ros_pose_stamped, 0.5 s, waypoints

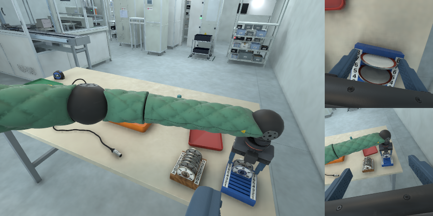R 626 -251 1267, 78 45 -42, 53 -84 7, 110. L 1032 -63 847, 11 7 -99, 47 -88 -1, 79. Camera 565 -214 1333, 47 70 -54, 84 -55 2
right_pose: {position: {x: 0.6260, y: -0.2513, z: 1.2672}, orientation: {x: -0.805, y: -0.252, z: -0.523, w: 0.118}}
right_gripper: {position: 0.1100}
left_pose: {position: {x: 1.0316, y: -0.0629, z: 0.8475}, orientation: {x: -0.968, y: -0.243, z: -0.062, w: 0.019}}
left_gripper: {position: 0.0793}

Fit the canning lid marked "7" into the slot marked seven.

right_pose: {position: {x: 0.6255, y: -0.2514, z: 1.2675}, orientation: {x: -0.805, y: -0.253, z: -0.524, w: 0.117}}
left_pose: {position: {x: 0.9838, y: -0.0246, z: 0.9120}, orientation: {x: -0.968, y: -0.248, z: -0.038, w: 0.008}}
